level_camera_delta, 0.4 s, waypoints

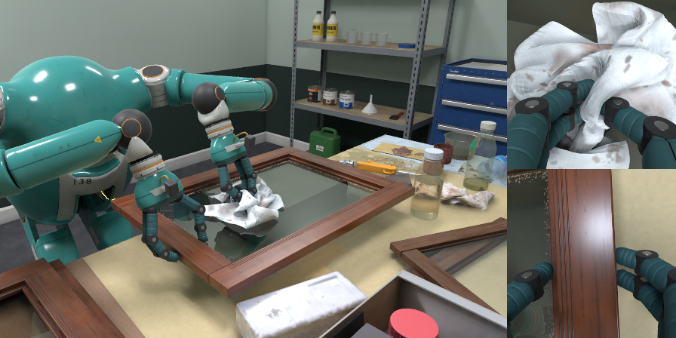R -132 424 676, 37 90 -21, -74 15 -66, 54, tips 0 -43 145, 12 27 146, -12 28 147. L -21 411 862, 34 91 -25, -62 2 -78, 0, tips 0 9 146, 12 -3 148, -12 -4 146. Camera 1304, 0 37 93, 100 0 0

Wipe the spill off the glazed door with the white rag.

R500501500499500501485t500530494i500478493m500477493 L472502499500500500500t500473484i500523487m500520489
